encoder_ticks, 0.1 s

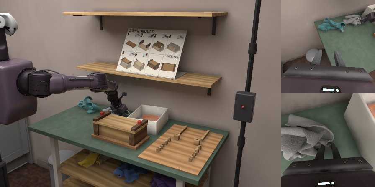R joints 81 21 -107 48 -46 -10 -53, 735 -218 878, 48 -7 -87, -15 -99 0, 23. L joints 117 91 -123 122 -40 -5 -90, 517 296 1048, 63 -33 -71, -46 -89 0, 41. Torso joints 777. Base. Camera -702 -1145 1588, 84 46 -30, 48 -88 0
2973,2288,827,2593,1524,1930,1448,23,3380,3081,653,3439,1591,1989,1027,41,777,0,0,2048

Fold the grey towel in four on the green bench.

2971,2288,826,2589,1527,1931,1446,19,3380,3080,652,3438,1592,1989,1029,41,776,0,0,2048
